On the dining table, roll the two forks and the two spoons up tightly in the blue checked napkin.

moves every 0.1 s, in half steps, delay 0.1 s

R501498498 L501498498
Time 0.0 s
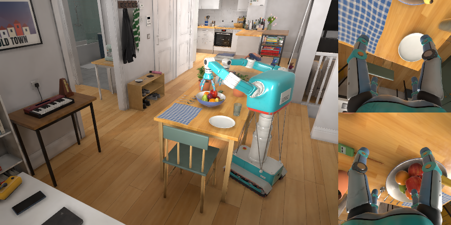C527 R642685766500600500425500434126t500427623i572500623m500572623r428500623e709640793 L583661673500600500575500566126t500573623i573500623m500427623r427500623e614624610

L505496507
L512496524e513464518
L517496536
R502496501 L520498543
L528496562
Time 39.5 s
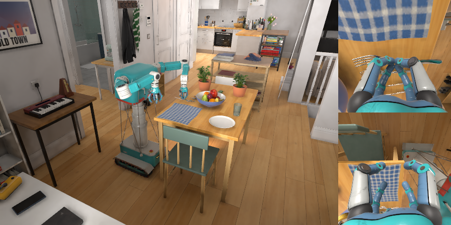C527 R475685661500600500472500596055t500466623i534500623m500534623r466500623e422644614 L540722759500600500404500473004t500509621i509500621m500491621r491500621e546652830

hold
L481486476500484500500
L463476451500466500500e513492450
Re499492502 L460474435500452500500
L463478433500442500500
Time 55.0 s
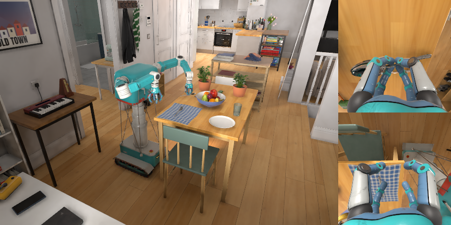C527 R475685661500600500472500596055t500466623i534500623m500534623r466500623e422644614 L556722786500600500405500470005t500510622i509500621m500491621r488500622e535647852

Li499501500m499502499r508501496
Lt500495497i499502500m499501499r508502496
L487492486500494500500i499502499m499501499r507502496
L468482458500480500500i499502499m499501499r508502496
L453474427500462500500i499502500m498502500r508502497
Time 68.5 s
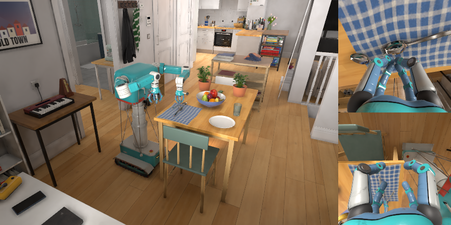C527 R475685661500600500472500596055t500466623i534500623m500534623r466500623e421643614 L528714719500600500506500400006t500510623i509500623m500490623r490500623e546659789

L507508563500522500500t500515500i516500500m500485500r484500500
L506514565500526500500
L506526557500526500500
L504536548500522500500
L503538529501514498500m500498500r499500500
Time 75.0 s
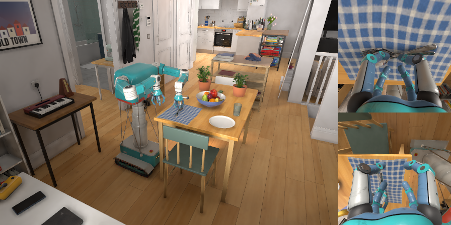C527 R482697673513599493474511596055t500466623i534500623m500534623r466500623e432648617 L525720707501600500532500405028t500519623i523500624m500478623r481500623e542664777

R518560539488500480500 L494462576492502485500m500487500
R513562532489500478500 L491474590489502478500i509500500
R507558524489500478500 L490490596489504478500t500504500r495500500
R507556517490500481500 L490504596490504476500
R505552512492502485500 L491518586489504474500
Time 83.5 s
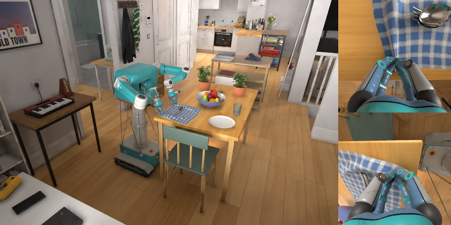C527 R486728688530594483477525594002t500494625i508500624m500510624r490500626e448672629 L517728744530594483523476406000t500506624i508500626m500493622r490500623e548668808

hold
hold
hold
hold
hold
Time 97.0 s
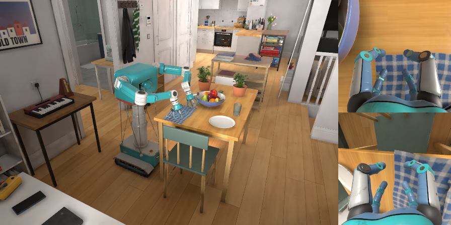C527 R531725656536591479479530593055t500466623i534500624m500534623r466500623e451665629 L564725713537591480521471407054t500534623i534500623m500466623r466500623e547663795

R514530491 L522528501
R504520497 L512516502
R500508500501500498500 L504506502
R498504499
Ri501500500 Lm500498501
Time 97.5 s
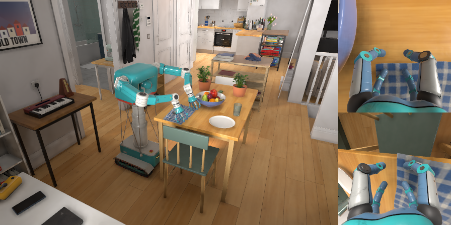C527 R533729655537591479479530593054t500466623i533500623m500533623r466500623e452667630 L567729713537590479521470407053t500534623i534500623m500467622r466500623e547666795

Rm500502500
R499504502t500505500i496500500m500496500r506500500 Lt500495500i495500500m500503501r504500501
R498504504 L497506501m500504501
R497504505t500505500 L496506500t500495500
R498504504t500505500i496500501m500496501r506500500 L493506501t500495500i495500500m500504500r505500500
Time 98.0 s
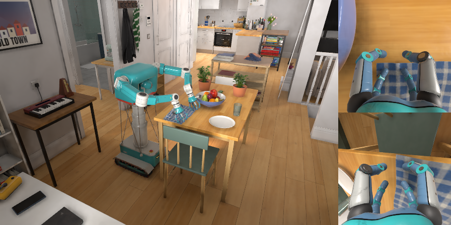C527 R532729656537591479479530593047t500470623i530500622m500530622r470500623e452668630 L567729712537590479521470407046t500530623i530500623m500470623r470500623e547666795

R497504505t500505500i496500501m500496501r506500500 L493506501t500495500i495500500m500504500r504500500
R497504505t500505500r506500500 L493506501t500495500i495500500m500504500r504500500
R497504505t500505500i496500501m500496501r506500500 L494504499t500495500i495500500m500503501r504500501
R497504505t500505500i496500500m500496500r506500499 L494504499t500495500i495500500m500503501r504500501
R496504507t500505500i496500500m500496500r506500499 L493504501t500495500i495500500m500503501r503500501
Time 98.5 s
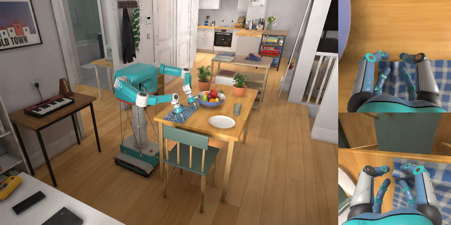C527 R532730657537591479479530593032t500478623i523500623m500523623r479500623e452668631 L565730712537590479521470407031t500522623i523500623m500478623r477500623e547666794

R496504507t500505500i495500500m500496500r506500500 L493504501t500495500i495500500m500504501r504500501
R496504507t500505500m500496500 L493506501t500495500i495500500m500504500r504500500
R497504505t500505500i497500501m500497501r504500500 L493506501t500495500i495500500m500504500r504500500
R497502505t500505500i497500501m500497501r505500500 L493504501t500495500i495500500m500504500r504500500
R496502507t500505500i497500501m500497501r505500500 L494504499t500495500i495500500m500503501r503500501
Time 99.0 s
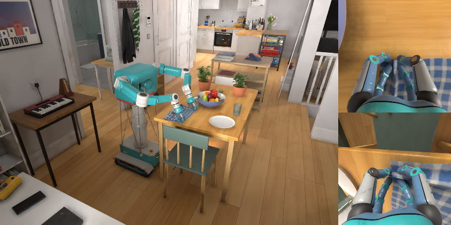C527 R532730658537591479479530593019t500485623i517500622m500517622r485500623e452668631 L564730712537590479521470407017t500515623i517500623m500484622r484500622e547667794

R496504507t500505500i496500501m500497501r505500500 L492504498t500495500i495500500m500503501r503500501
R496504507t500505500i496500501m500496501r506500500 L491504500t500495500i495500500m500503501r503500501
R496504507t500505500i496500501m500497501r506500500 L491504500t500495500i494500500m500503501r503500501
R496504507t500505500i496500501m500497501r506500500 L493504501t500495500i494500500m500503501r503500501
Rt500506500i496500501m500496501r507500500 L493504501t500495500i494500500m500503501r503500501
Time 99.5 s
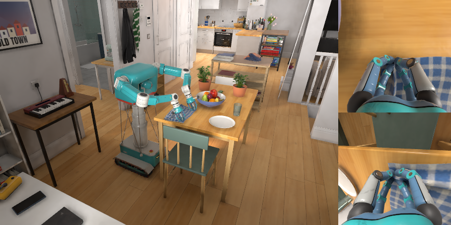C527 R531731660537590479479530593005t500491624i509500623m500510623r491500625e453669632 L562730711538590479521470407004t500508624i511500624m500491623r490500623e546667793

Rt500507499i495500500m500496501r509500501 Lt500494499i493500499m500504500
R496492503t500509498i498500500m500495500 L495494502t500493499i491500500m500499500r499500500
R493474505t500507497i495500498m500496498r510500496 L491474504i490500500
R484456509t500512493i487500493m500488493r519500491 L481456510t500492496i488500494m500509496r509500496
R467448519t500515492i483500491m500484491r523500489 L466450518t500488493i482500488m500515493r515500493
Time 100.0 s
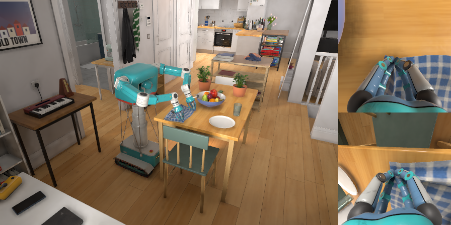C527 R530726661537591479479530593003t500492626i508500624m500509624r492500628e452666630 L560726712537590479521470407002t500506626i509500628m500490623r490500623e547664795

R467464519t500512494i488500494m500489494r518500492 L470462518t500491494i486500490m500511495r511500495
R485482508 L485482510m500511495r511500495
L496496503t500491495i486500492m500512494
Li487500493m500511495
hold
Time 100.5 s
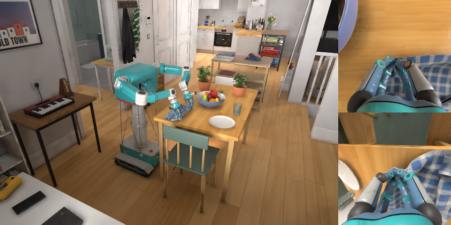C527 R526722663537591479479530593003t500492626i508500624m500509624r493500628e451664629 L556721714537590479521470407001t500505624i509500626m500490624r491500624e548662797

hold
hold
hold
hold
hold
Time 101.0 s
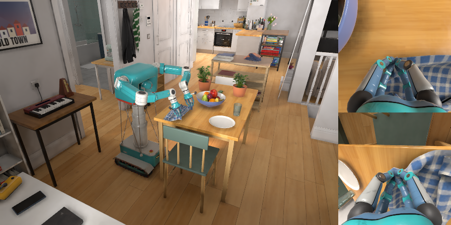C527 R526721663537591479479530593003t500492626i508500624m500509624r493500628e451664629 L556721714537590479521470407001t500505624i509500626m500490624r491500624e548662796

hold
hold
hold
hold
hold
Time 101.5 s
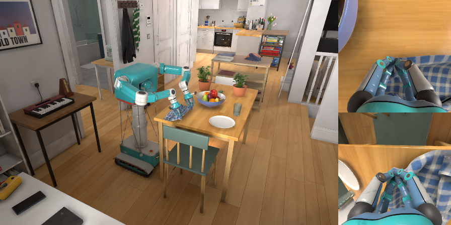C527 R526721663537591479479530593003t500492626i508500624m500509624r493500628e451664629 L556721714537590479521470407001t500505624i509500626m500490624r491500624e548662796

hold
hold
hold
hold
hold
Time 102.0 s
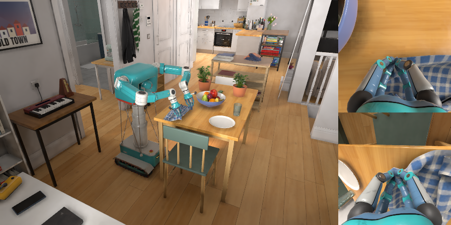C527 R526722663537591479479530593003t500492626i508500624m500509624r493500628e451664629 L556721714537590479521470407001t500505624i509500626m500490624r491500624e548662796

hold
hold
hold
hold
hold
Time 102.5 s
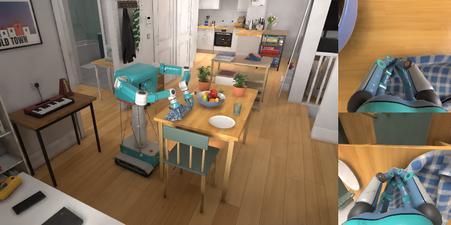C527 R526722663537591479479530593003t500492626i508500624m500509624r493500628e451664629 L556721714537590479521470407001t500505624i509500626m500490624r491500624e548662796

hold
hold
hold
hold
hold
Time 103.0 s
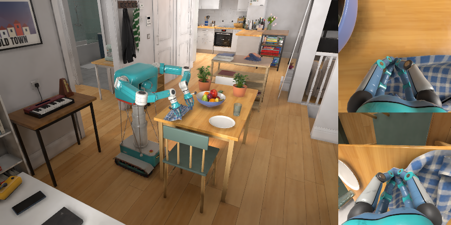C527 R526722663537591479479530593003t500492626i508500624m500509624r493500628e451664629 L556721714537590479521470407001t500505624i509500626m500490624r491500624e548662796

hold
hold
hold
hold
hold
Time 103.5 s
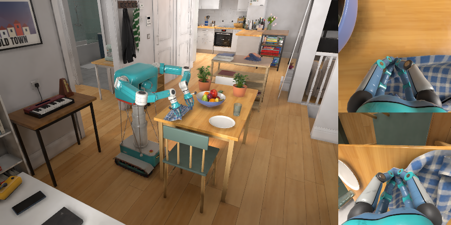C527 R526722663537591479479530593003t500492626i508500624m500509624r493500628e451664629 L556721714537590479521470407001t500505624i509500626m500490624r491500624e548662796

hold
hold
hold
hold
hold
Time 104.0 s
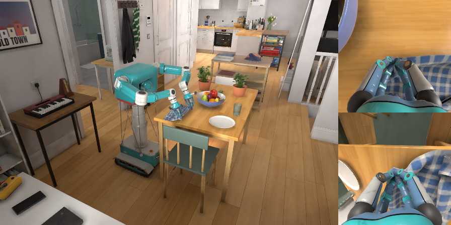C527 R526722663537591479479530593003t500492626i508500624m500509624r493500628e451664629 L556721714537590479521470407001t500505624i509500626m500490624r491500624e548662796

hold
hold
hold
hold
hold
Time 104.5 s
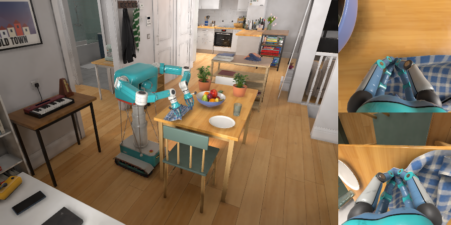C527 R526722663537591479479530593003t500492626i508500624m500509624r493500628e451664629 L556721714537590479521470407001t500505624i509500626m500490624r491500624e548662796

hold
hold
hold
hold
hold
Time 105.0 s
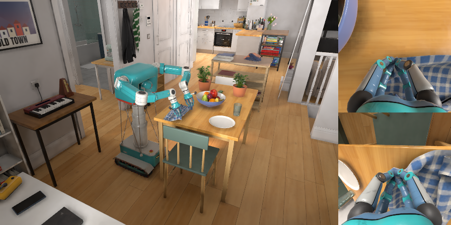C527 R526722663537591479479530593003t500492626i508500624m500509624r493500628e451664629 L556721714537590479521470407001t500505624i509500626m500490624r491500624e548662796

hold
hold
hold
hold
hold
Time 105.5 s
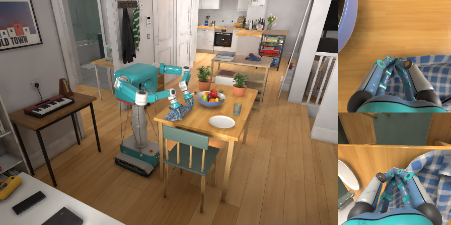C527 R526722663537591479479530593003t500492626i508500624m500509624r493500628e451664629 L556721714537590479521470407001t500505624i509500626m500490624r491500624e548662796

hold
hold
hold
hold
hold
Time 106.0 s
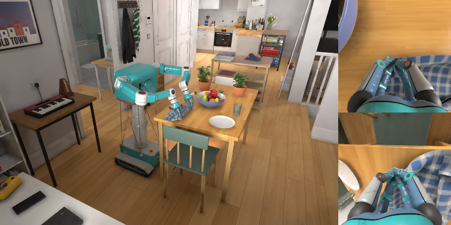C527 R526722663537591479479530593003t500492626i508500624m500509624r493500628e451664629 L556721714537590479521470407001t500505624i509500626m500490624r491500624e548662796

hold
hold
hold
hold
R479482509501500503500 L480482512501500503500
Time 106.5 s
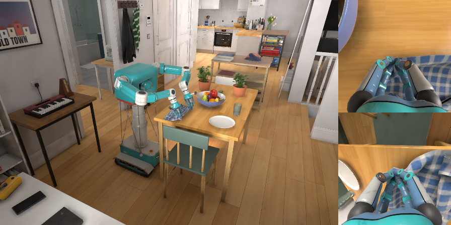C527 R526722663537591479479530593003t500492626i508500624m500509624r493500628e451664629 L556721714537590479521470407001t500505624i509500626m500490624r491500624e548662796

R458468519502500505500 L461468527502500505500
R442464528503500506500 L445464536503500506500e503474520
R432472534503500506500 L433472541505500507500
R426482537503500506500 L426482545505500507500
R425492539504500509500 L424492545505500507500
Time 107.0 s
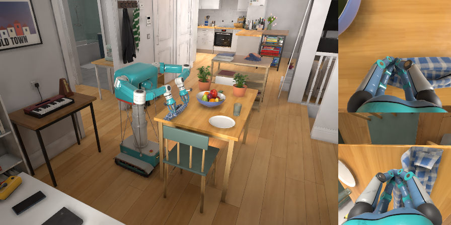C527 R513715670533593482478527594003t500492626i508500624m500509624r493500628e448660626 L543715722532593482522474406001t500505624i509500626m500490624r491500624e548658801

R427500540504500509500 L424502545505500507500
R427510540504500509500e496506498 L426510542505500507500
R430520538504500509500e498510499 L429518539505500507500
R437524534503500506500 L433524537505500507500
R448528529503500506500 L445528532503500506500
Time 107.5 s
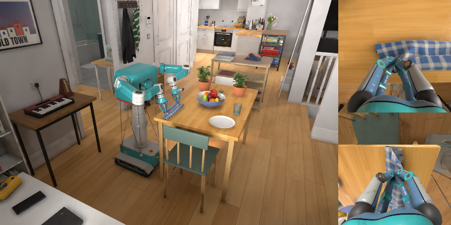C527 R491719682525596486476520595003t500492626i508500625m500509624r493500628e446663625 L521719735525596486524480405001t500505624i509500626m500490624r491500624e548661803

R461530522503500506500 L457530525503500506500
R472530514503500506500 L470530518503500506500
R482524508 L481526510
R490514506 L490514506
L496502503
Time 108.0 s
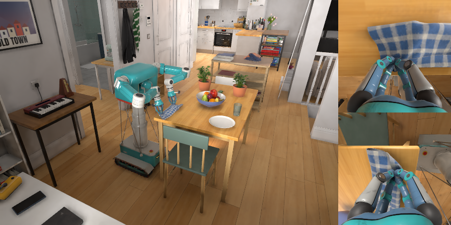C527 R485726685521597488475517595003t500492626i508500625m500509624r493500628e445668625 L514726739522597488525482405001t500505624i509500626m500490624r491500624e548666802

hold
hold
hold
Rt500510495i490500495m500491495r515500494 Lt500494496i489500493m500510495r509500495
Rt500501496i498500497m500498497r505500496 Lt500501498i497500496m500502497r502500497
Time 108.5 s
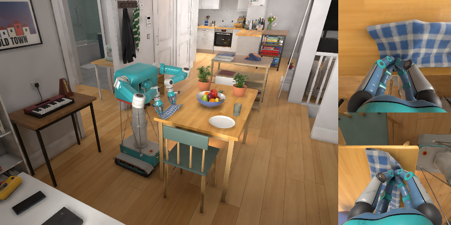C527 R484726686521597488475517595003t500492626i508500625m500509624r493500628e445668626 L514726739522597488525482405001t500505624i509500626m500490624r491500624e548667802

Rt500492498i507500499m500507499r493500497 Lt500510499i507500498m500494499r494500499
Rt500488499i510500499m500510499r487500497 Lt500513499i509500498m500491499r491500499
Rt500489498i511500499m500510500r484500496 Lt500513500i509500498m500490500r490500500
Rt500494499i507500500m500507500r490500497 Lt500507500m500494500
Rt500499499m500503500r496500498 Lt500502500i503500500r497500500
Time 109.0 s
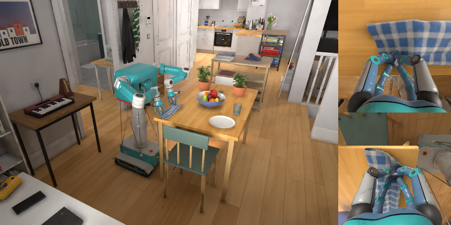C527 R484726686521597488475517595023t500481623i517500623m500518623r482500624e445668626 L514726739522597488525482405022t500518623i517500623m500482623r483500623e548667802

Rr501500499
R496486498503500504500t500492500i509500500m500508500r492500500 L499488502503500504500t500508500i509500500m500491500r492500500e502486501
R494468494504500509500t500483500i517500500m500517500r484500500 L500468504504500509500t500517500i517500500m500483500r483500500
R497460485507500513500t500476500i525500500m500524500r476500500 L509458505507500513500t500524500i525500500m500476500r476500500
R502462467509500516500m500520500r480500500 L528462503511500517500m500480500r480500500
